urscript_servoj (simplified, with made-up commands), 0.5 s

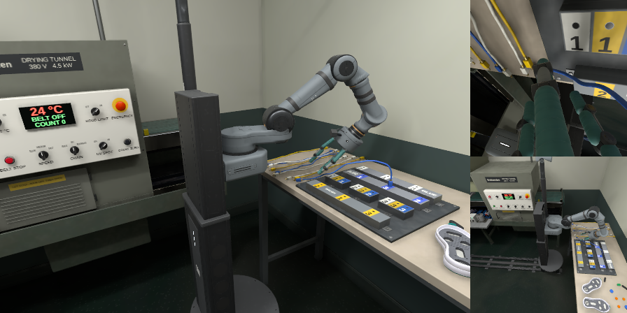R joints 22 0 45 105 -9 82 -90, 415 -69 939, -47 44 -77, 40 -67 -63, 63. Torso joints 792. Base. Camera -355 -874 1385, 39 86 -34, 90 -43 -5
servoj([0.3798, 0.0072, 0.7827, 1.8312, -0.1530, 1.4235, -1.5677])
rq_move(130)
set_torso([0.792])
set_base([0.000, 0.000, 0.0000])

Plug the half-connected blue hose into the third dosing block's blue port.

servoj([0.4032, 0.0863, 0.8616, 2.0515, 0.1094, 1.1857, -1.7292])
rq_move(207)
